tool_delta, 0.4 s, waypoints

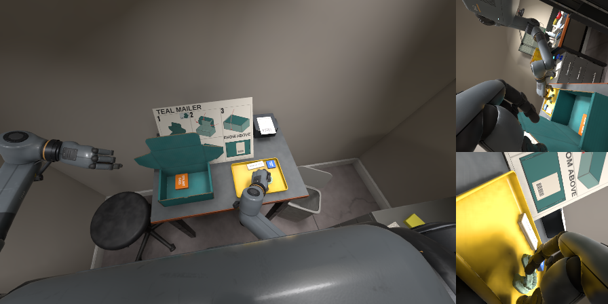R 170 735 306, 58 81 12, -7 -10 99, 17, tips 17 23 124, 26 69 125, 6 44 75, -13 40 67. L -391 520 292, 45 81 39, -88 32 35, 17, tips 17 -23 123, 26 -69 125, 6 -44 75, -13 -40 67. Base. Head -9 57. Camera 1615, 0 84 54, 100 0 0

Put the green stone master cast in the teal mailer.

R508498512500500500501t500500500i500500500m500500500r500500500 L500500500t500500500i500500500m500500500r500500499 B500500500 E501500
